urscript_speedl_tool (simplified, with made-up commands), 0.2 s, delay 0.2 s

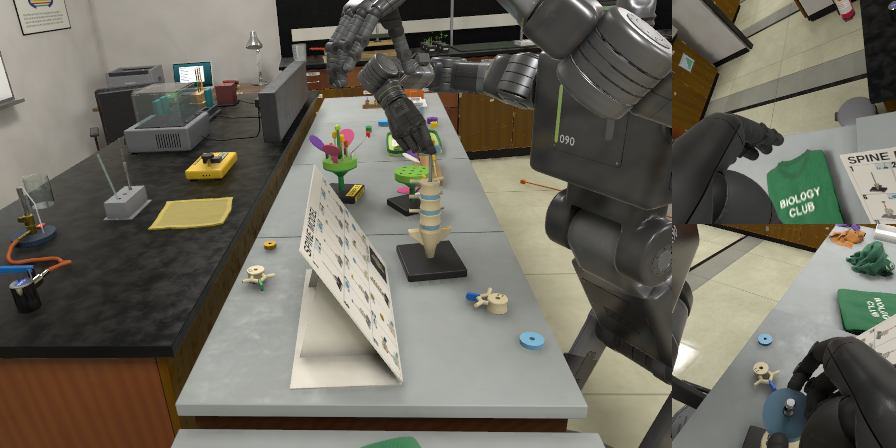R 193 356 1168, 50 87 0, 0 0 -100, 23, tips 16 21 106, 17 73 108, 6 45 63, -10 43 56, -22 42 51. L 44 116 780, 0 100 0, 91 0 42, 96, tips 15 12 123, 21 -106 124, 4 -106 125, -13 -107 122, -28 -104 102. Base. Camera 638, -3 40 91, 100 7 0

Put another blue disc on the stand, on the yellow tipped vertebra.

right: speedl(in_tool([-0.038, -0.001, 0.063, 0.00, 0.00, 0.00]), a=5)
right: rq_move(234)
right: set_thumb([0.000, 0.000, 0.000])
right: set_index([0.000, 0.000, 0.000])
right: set_middle([0.000, 0.000, 0.000])
right: set_ring([0.000, 0.000, 0.000])
right: set_little([0.000, 0.000, 0.000])
left: speedl(in_tool([0.000, 0.000, 0.000, 0.00, 0.00, 0.00]), a=5)
left: rq_move(0)
left: set_thumb([0.000, 0.000, 0.000])
left: set_index([0.000, 0.000, 0.000])
left: set_middle([0.000, 0.000, 0.000])
left: set_ring([0.000, 0.000, 0.000])
left: set_little([0.000, 0.000, 0.000])
set_base([0.000, 0.000, 0.00])
